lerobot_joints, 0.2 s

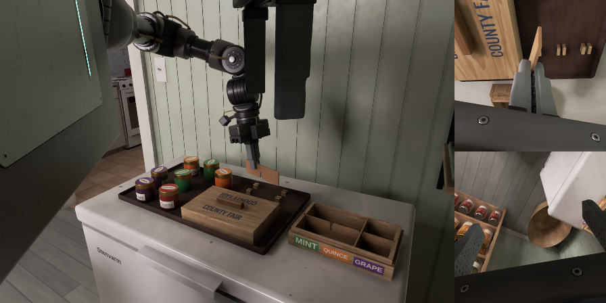R joints 124 3 -83 127 -75 32 -140, 316 -16 418, 0 0 -100, 0 100 0, 110. L joints 75 79 -94 109 -63 -3 59, 404 482 134, 11 -18 -98, 85 53 0, 2. Torso joints 879. Camera 250 -279 459, 9 93 -34, 99 -11 -4
{"right_j1.pos": 123.9, "right_j2.pos": 3.5, "right_j3.pos": -83.2, "right_j4.pos": 126.7, "right_j5.pos": -74.5, "right_j6.pos": 31.7, "right_j7.pos": -140.1, "right_grip.pos": 100, "left_j1.pos": 74.8, "left_j2.pos": 78.8, "left_j3.pos": -93.8, "left_j4.pos": 108.9, "left_j5.pos": -62.5, "left_j6.pos": -2.7, "left_j7.pos": 59.5, "left_grip.pos": 2, "t1.pos": 878.6}

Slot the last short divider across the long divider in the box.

{"right_j1.pos": 123.9, "right_j2.pos": 3.5, "right_j3.pos": -83.2, "right_j4.pos": 126.7, "right_j5.pos": -74.5, "right_j6.pos": 31.7, "right_j7.pos": -140.2, "right_grip.pos": 100, "left_j1.pos": 76.6, "left_j2.pos": 73.6, "left_j3.pos": -93.0, "left_j4.pos": 106.2, "left_j5.pos": -66.3, "left_j6.pos": -0.5, "left_j7.pos": 51.9, "left_grip.pos": 0, "t1.pos": 878.6}
